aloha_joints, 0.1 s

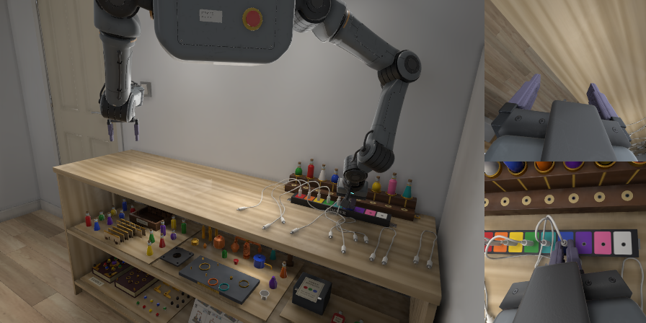R joints -9 68 -102 97 64 -38 94, 69 -486 50, 49 -32 -81, -55 -83 0, 10. L joints 26 10 -7 74 54 -105 -51, 544 347 206, 0 0 -100, 0 -100 0, 94. Torso joints 787. Base. Camera -800 120 479, 94 -22 -28, -21 -98 3
[0.446, 0.175, -0.121, 1.296, 0.937, -1.832, -0.886, 1.00, -0.153, 1.185, -1.776, 1.691, 1.113, -0.666, 1.637, 0.11, 0.787, 0.000, 0.000, 0.000]

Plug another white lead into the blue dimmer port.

[0.446, 0.175, -0.121, 1.296, 0.938, -1.831, -0.886, 1.00, -0.153, 1.188, -1.776, 1.695, 1.111, -0.665, 1.638, 0.25, 0.787, 0.000, 0.000, 0.000]
